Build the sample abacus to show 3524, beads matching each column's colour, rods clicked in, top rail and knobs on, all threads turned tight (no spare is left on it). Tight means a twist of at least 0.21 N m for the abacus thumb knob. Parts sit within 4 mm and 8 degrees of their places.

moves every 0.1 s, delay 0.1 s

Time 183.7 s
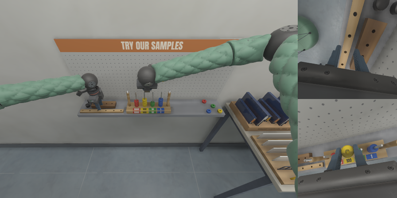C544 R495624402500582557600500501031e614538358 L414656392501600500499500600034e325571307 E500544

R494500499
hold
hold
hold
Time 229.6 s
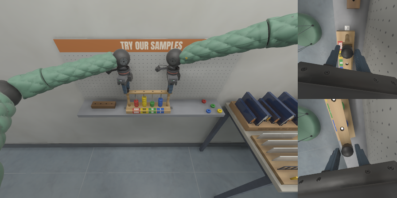C544 R530626401500600500490500600039e630517344 L462626400500600500511500599038e353578337 E500544

R500498499500443500500 L500498499500443500500e505508502
R500499499500444500500 L501499498500444500500
R501499499500443500500e498512505 L501498499500442500500
R500499499500443500500 L500499499500443500500
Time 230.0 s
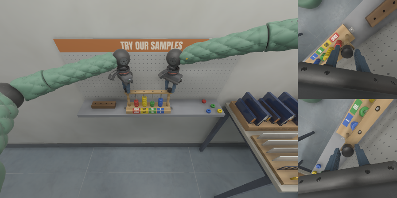C544 R530626401500600500420500560039e632521344 L462626400500600500434500575038e353581336 E500544

R500498499500441500500e498509504 L500498499500442500500
R500499498500442500500 L500499498500442500500
R500498499501443500500 L500499499500442500500e507511502
R500499498500442500500 L500499499501442500500
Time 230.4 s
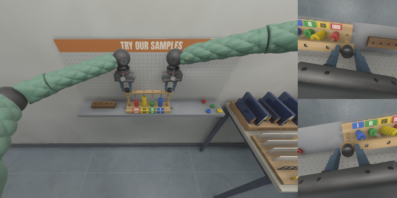C544 R530626401500600500402500481039e633524343 L462626400500600500400500501038e354586336 E500544

R500499499500446500500e496509505 L500499499501447500500
R500499499500465500500 L500499498500466500500
L500498499500487500500
hold
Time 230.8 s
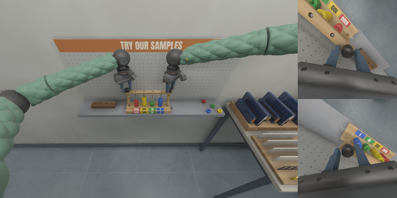C544 R530626401500600500430500428039e634526343 L462626400500600500417500445038e355589335 E500544

hold
hold
hold
R500499499500501500488 L500498499500502500488
R500499499500507500500 L500498499500507500500
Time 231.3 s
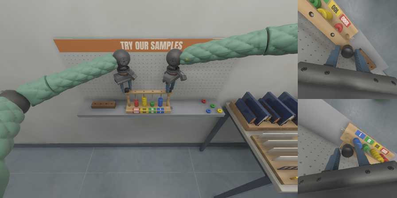C544 R530626401500600500431500427039e634526343 L462626400500600500418500443038e355590335 E500544

R500498499500526500500 L500498499500525500500
R500498499500545500500e494499504 L500499499500545500500e502492504
R500498499500555500496 L500499499500555500500
R500498499500557500500e491496505 L500499499500558500497
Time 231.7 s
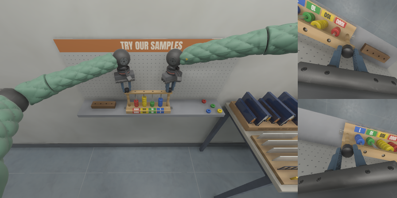C544 R530626401500600500411500455029e634525343 L462626400500600500403500474028e355588336 E500544

R501498499500557500500 L500499499500557500500
R501498499500558500500 L500499498500558500500
R501498499500558500500e492497505 L499499499500558500500e501491504
R501498499500557500500 L499499499500557501500
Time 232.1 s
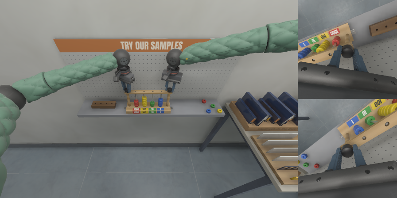C544 R530626401500600500407500536029e633523344 L462626400500600500416500555028e354584336 E500544

R501498499500558499500 L499499499500558501500
R502498499500558499500e490495505 L499499499500557500500
R502498499500557500500 L499499499500557500500
R502498498500558500500e491494504 L499499499501558500500e502492504
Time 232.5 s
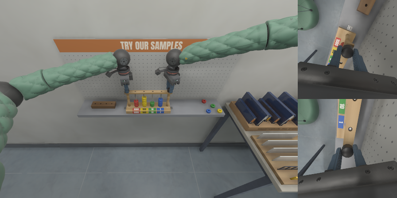C544 R529626401500600500474500597029e631519344 L462626400500600500494500600028e353580337 E500544

R502498498500558499500 L499499499501558501500
R502498498500553499510 L499499499500552501509
R502498498500533500509e491498505 L499499499500533500500
R502498498500506500500 L500498499500506500500
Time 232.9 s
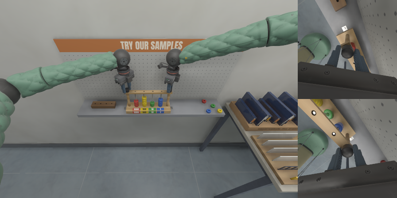C544 R529626401500600500550500587029e629515343 L462626400500600500566500575037e353576337 E500544

R501498498500477499500 L501497499501477500500
R501499498500454499500 L501498499501455500500
R501499499500443500500e500516505 L501499499500444500500e506508502
R500499499500442500500 L501499499499442500500
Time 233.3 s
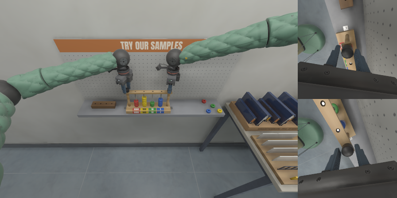C544 R530626401500600500522500598038e630516344 L462626400500600501542499591037e353578337 E500544

R500499499500442500500e499513505 L500498499500441500500
R500499498500442500500 L500499499500442500500
R500498499500442500500e499513504 L500499499500442500500
R500499499500442500500 L500499499500442500500e506511502
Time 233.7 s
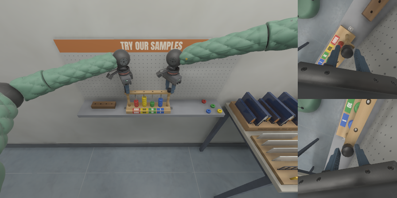C544 R530626401500600500434500575038e632520344 L462626400500600500451500587037e353581336 E500544

R500498499500442500500 L500498499500442500500
R501498499500443500500e499511504 L500498499500443500500
R500499498500442500500 L500499498500442500500e506509502
R500499499500442500500 L500499498500442500500
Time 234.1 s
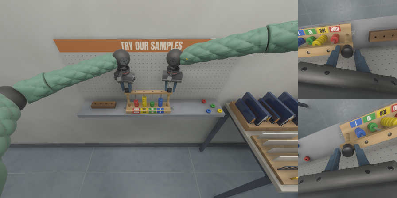C544 R530626401500600500400500501038e633523343 L462626400500600500402500521037e354585336 E500544

R500499499500443500500e497512505 L500498499500443500500
R500499499500447500488 L500499499500446500489
R500498499500467500500 L500499499500467500500
R500499499500494500500 L500499499501494500500
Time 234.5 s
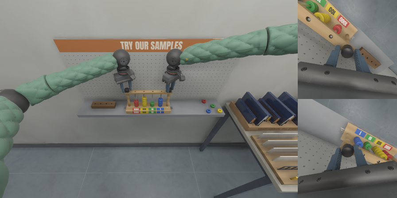C544 R530626401500600500423500436032e634526343 L462626400500600500412500452037e355589336 E500544

R500499499501523500500e493501505 L500498499501523500500
R500499499500546500500 L500498499500546500500
R500499499500555500496e492498505 L500498499500555500496
R501499499500558500500 L500498498500558500500
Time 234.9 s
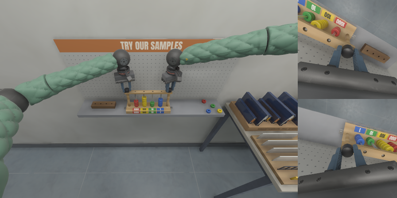C544 R530626401500600500411500455029e634526344 L462626401500600500404500474029e355588336 E500544

R501499499500557500500e492497505 L500498498500557500500e501491504
R501499499500558500500 L500498498500558500500
R501499499500558500500e491496505 L499498498500558501500
R501499499500557500500 L499498499500557501500
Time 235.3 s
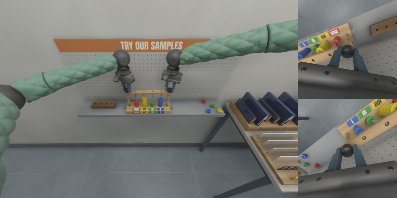C544 R530626401500600500411500546029e633523343 L462626400500600500423500563029e354584336 E500544

R501499499500557500500 L499498499500557501500e502491504
R501499499500558500500 L499498499500558501500
R501499498500557500500e490495505 L499498499500558500500
R502499498500558500500 L499498499500558500500
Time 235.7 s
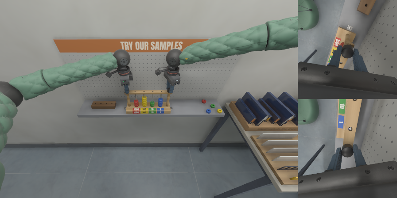C544 R529626401499600500474500597029e631520344 L462627400500600500495500600029e353580337 E500544

R501499498500558500500e489495505 L499498499501557501500
R502499498499554499500 L499498499501554501500
R502499498499535499500 L499498499500535500500e504496504
L499498500500513500500
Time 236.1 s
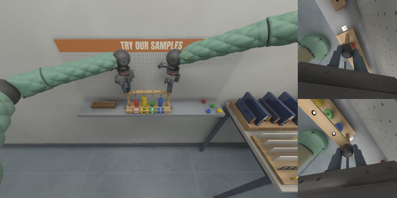C544 R529626401500600500544500590029e629515344 L462626400500600500562500579029e353577337 E500544

R501499498500502500500
hold
hold
R500499499500500500500 L500499499500500500500
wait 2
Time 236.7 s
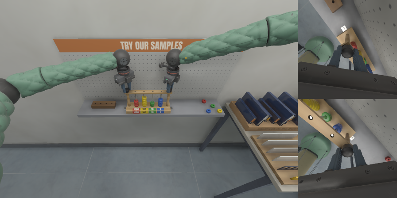C544 R529626401500600500555500584029e629515344 L462626400500600500571500571029e352576337 E500544

hold
R500499499500500500500
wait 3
R500499499500500500510 L500499499500500500510
R501499498500498500509 L500498499500498500509
R501499498500492500500 L499498500501492501500
R501499498500473500500 L499498499501473501500
R501498498500455500500e498512505 L500498499500455500500
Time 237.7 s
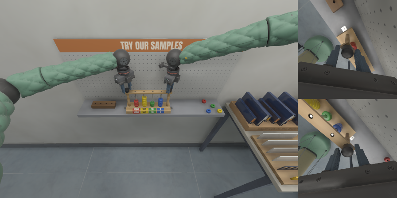C544 R530626401500600500553500585038e629515344 L462626400500600500569500572038e353576337 E500544

R501499498500445500500 L501499499500445500500
R500498499500443500500 L501499498500443500500e505509502
R500499499500443500500e499514505 L501499498500443500500
R500498499501442500500 L500498499500442500500
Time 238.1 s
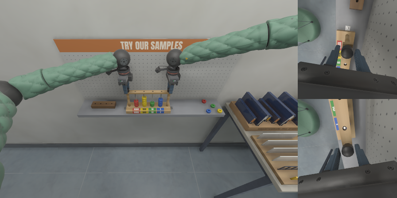C544 R530626401500600500491500600038e631519344 L462626400500600500512500599038e353579337 E500544

R500499498500443500500e498512505 L500499499500443500500
R500499499500442500500 L500499499500442500500
R500498499500442500500e497511505 L500499499500442500500
R501499499500442500500 L500499499500442500500
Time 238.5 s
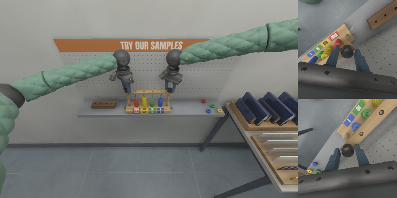C544 R529626401500600500414500551038e633522344 L462626400500600500426500568038e354583336 E500544

R500498499500442500500e498511504 L500498499501442500500e505510501
R500499499500442500500 L500498498500442500500
R500499499501443500500e496509505 L500498499500443500500
R500499499500447500488 L500499499500447500488
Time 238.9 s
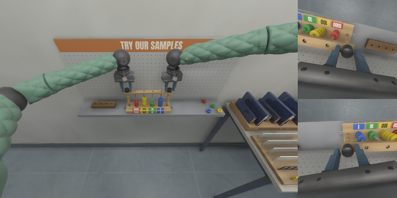C544 R530626401500600500405500470038e634525343 L462626400500600500400500490038e354587336 E500544

R500498499500468500500 L500499499501468500500
R500499498500494500500 L500499498500494500500
R500499498500523500500 L500499498500523500500
R500499499500546500500e493499505 L500499498500546500500e501492504
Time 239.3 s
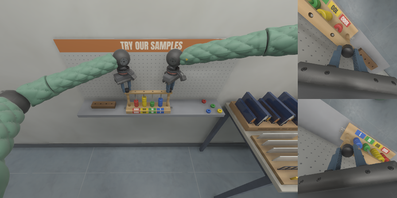C544 R530626401500600500429500430029e634527343 L462626400500600500416500446029e355590335 E500544

R500499499500555500500 L500499498500556500496
R500499499500558500496e491496505 L500500498500558500500
R501499499500558500500 L500499498500558500500
R501499499500557500500 L499499498500558500500e502491504
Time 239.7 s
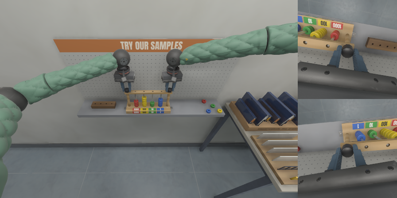C544 R529626401500600500400500496029e633524344 L462626401500600500401500516029e354586336 E500544

R501499499500557500500 L499499498500558501500
R501499499500558500500e491497505 L499499498500559501500
R501499499500557500500 L499499498500558501500
R501499499500558499500e491496505 L499499499500559501500e502492504
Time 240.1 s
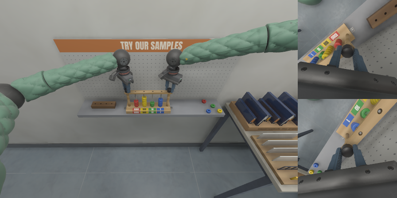C544 R529626401499600500429500570029e632522344 L462626400500600500444500583029e353582336 E500544

R501499498500557499500 L499499499500557501500
R501499498500558500500e490495505 L499499499500559501500
R502499498500558500500 L499499499500559500500
R502499498500554500510e490496505 L499499499500555500510
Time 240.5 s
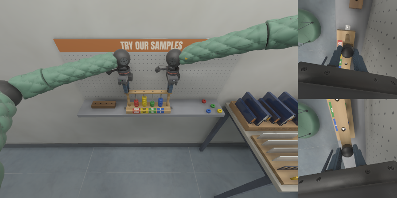C544 R529626401500600500505500600029e630518344 L462626400500600500524500597029e353578337 E500544

R501499498499532500509 L499499500501533500509
R501499498500507500500 L499499500501507501500
R501498498500477500500 L500499499500477500500e505503503
R501498498500455500500 L501498499500455500500
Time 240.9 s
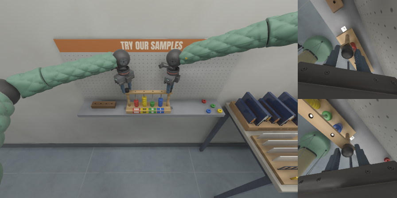C544 R530626401500600500551500586038e630516344 L462626400500600500567500574039e353577337 E500544

R501499499500444500500e499513505 L500498499500445500500
R500499499500443500500 L501499498500444500500
R499498499500443500500 L500499498500443500500
R500499499500442500500e499513505 L500499499500441500500e506509503
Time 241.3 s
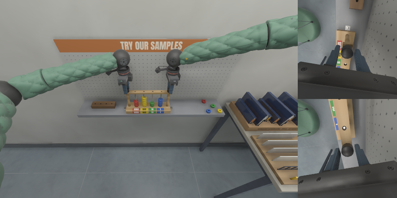C544 R530626401500600500481500598038e631519344 L462627400500600500502500600038e353580337 E500544

R501499499500443500500 L500499499500443500500
R500498499501442500500e498510504 L500498499500442500500
R500499498501443500500 L500499499500443500500
R500499499500442500500 L500498499500442500500
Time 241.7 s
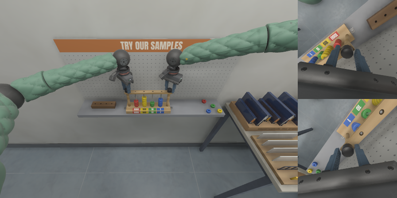C544 R530626401500600500414500551038e633523343 L462626400500600500427500568038e353583336 E500544

R500499499500442500500e497512505 L501499499500442500500e506510502
R500499499500442500500 L500499499500442500500
R500498499500443499500e497510505 L500498499500444500500
R500499499500447499500 L500499498500447500500
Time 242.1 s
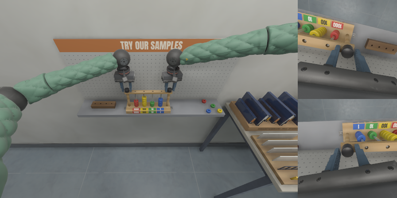C544 R530626401499600500402500480038e634525343 L462626400500600500400500500038e354586336 E500544

R500498499500466500500e497507504 L500499498500465500500
R501499498500487500500
hold
hold
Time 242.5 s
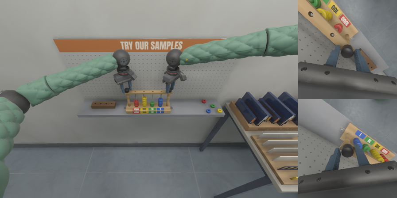C544 R530626401500600500431500427038e634527343 L462626400500600500418500443038e355590335 E500544

R500499499500502500488 L500499499501502500488
R500499499500507500500 L500499499501507500500
R500499499500526500500e495501504 L500499499500525500500
R500499499500545500500 L500498499500545500500
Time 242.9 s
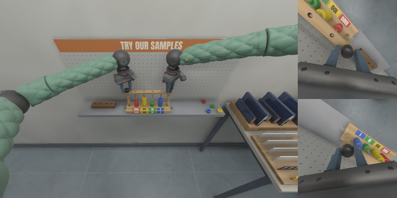C544 R530626401500600500428500430029e634527344 L462626400500600501416500447034e355589335 E500544

R500499499500556500500e493498504 L500498499500556500500e503490505
R500499499500557500497 L500498499500557501500
R501499499500557500500e493497504 L500498499500557501497
R501499499500557500500 L500498499500557500500
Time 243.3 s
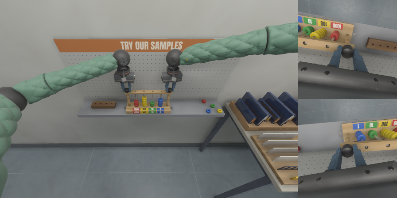C544 R530626401500600500401500485029e634525344 L462627400500600500400500506028e354586336 E500544

R501499499500557500500e493497504 L499498499500557500500
R501499499500557500500 L499498499500557501500
R501499499500557500500e492496505 L499498499500557501500e501491504
R502499499500558499500 L499498499500558501500
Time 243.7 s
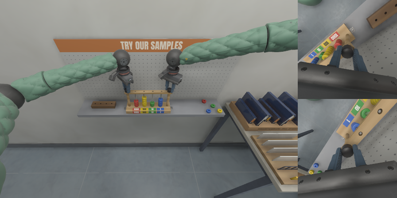C544 R529626401499600500429500571029e632522344 L462627400500600500445500584028e353582336 E500544

R502499499500558499500 L499498499500557500500
R502499499500558500500e492496504 L499498499500557500500e502493504
R502499498500557500500 L499498499501557500500
R502499498500552499510 L499498499501553501509
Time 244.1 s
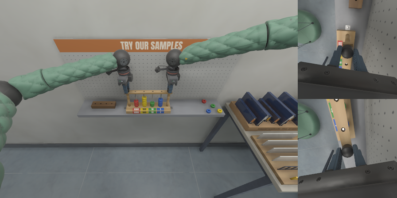C544 R529626401499600500506500600029e631518344 L462627400501600500526500596028e353578337 E500544

R502499498500533499509 L499498499501533501500
R502499498500506500500e493501505 L499498499500506501500
R501498498500477500500 L501498499500477500500
R500498498500455500500 L501498499500455500500e506507503
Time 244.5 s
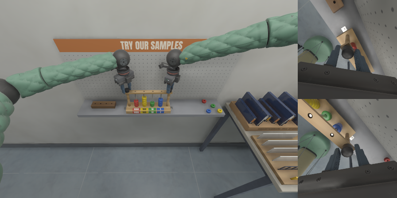C544 R530626401500600500551500586038e630516343 L462627400500600500567500574037e352577337 E500544

R500499499500445500500 L501499499500445500500
R500499499500442500500e499514505 L501499499500442500500
R500499499500442500500 L500499499500442500500
R500499499500443500500e499512505 L500498499500443500500e504508502
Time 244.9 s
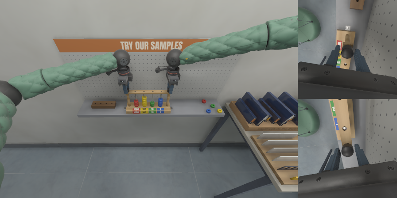C544 R530626401500600500490500600038e631520344 L462627400500600500511500599037e353580337 E500544

R501498499500443500500 L500499498500443500500
R500497499501442500500e499512504 L500498499500442500500
R500499498501443500500 L500499499500443500500
R500499499500442500500e497511505 L500499499500442500500
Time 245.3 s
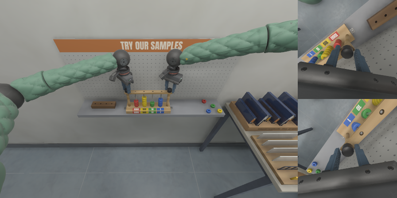C544 R530626401500600500420500560038e633523343 L462627400500600500434500575037e353583336 E500544

R500499499500443500500 L501499499500443500500
R500499499500444500500e497510505 L500498499500444500500e506510502
R500499498500443499500 L500498499500443500500
R500498499500447500489e496509505 L500499499500447500489
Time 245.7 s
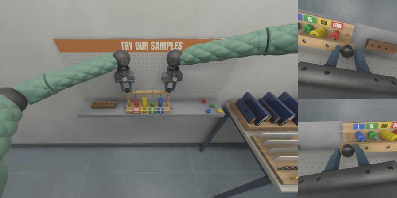C544 R530626401500600500405500470038e634526343 L462627400500600500400500490037e354587336 E500544

R500499499500467500500 L500499498500467500500
R501499499500493500500 L500498499501493500500
R500499499500524500495 L500498498500523500500
R500499499500546500500e492499505 L500498498500545500500
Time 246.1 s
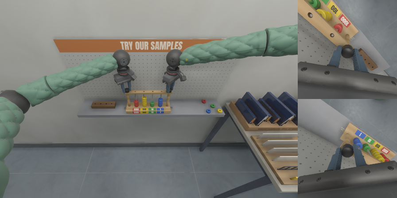C544 R530626401500600500429500430030e634527343 L462627400500600500416500446029e355590335 E500544

R500499499500556500500 L500498498500556500495e502490505
R500499499500558500500 L500498498500559500500
R501499499500557500500 L500498498500558500500
R501499499500558500500e492498505 L500498498500559500500e502491504
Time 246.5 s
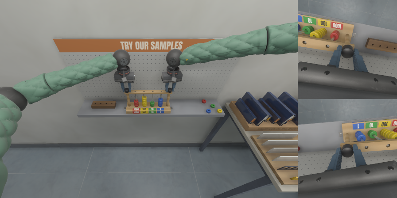C544 R530626401500600500400500495029e634525344 L462627400500600500401500515029e354586336 E500544

R501499499500558500500 L499498498500559500500
R501499499500558500500 L499498498500559500500
R501499499500558500500e491497505 L499498499500559500500
R501499499500558500500 L499498499500559501500
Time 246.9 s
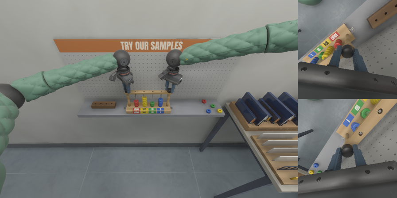C544 R529626401500600500429500571029e633523344 L462627400500600500445500583029e353582336 E500544

R502499499500557500500e491495505 L499498499500557501500e502492505
R502499498500558500500 L499498499500558500500
R502499498500557499500 L499498499500558500500
R502499498499554499500e490496505 L499498499501555500500e502493503
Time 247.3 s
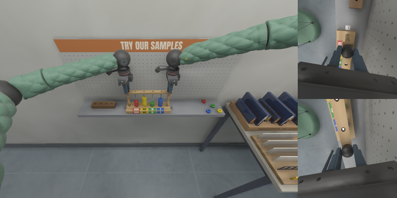C544 R529626401499600500495500600029e631519344 L462627400500600500515500599029e353579337 E500544

R502499498500533500500 L499498499501534501500
R501499498500513500500 L499498500501514501500
hold
L499498500500501500500
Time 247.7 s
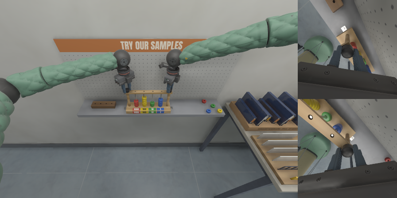C544 R529626401499600500554500584029e630516344 L462627400500600500569500572029e353576337 E500544

hold
hold
R500499499500500500500 L500499499
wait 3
R501499498500498500510 L500498499500498500510
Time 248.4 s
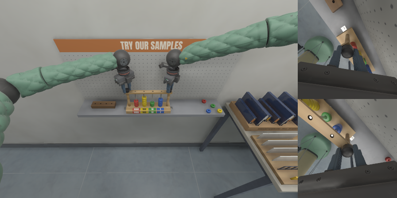C544 R529626401499600500554500584029e629516344 L462627400500600500570500572029e352576337 E500544

R502499498500493499509 L499498500500493500509
R502499498500474499500 L499498500500475501500
R501498498500454500500e500513504 L500498499500455501500
R500498498500445500500 L501498498501445500500
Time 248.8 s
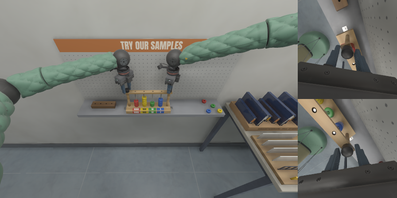C544 R530626401500600500532500595038e630517344 L462627400500600500550500587038e353577337 E500544

R500498498500443500500e499513505 L501499499501443500500e505509502
R500499499500442500500 L500499499500442500500
R501499499500442500500e498513505 L500498499500443500500
R501499499500442500500 L500499499500442500500
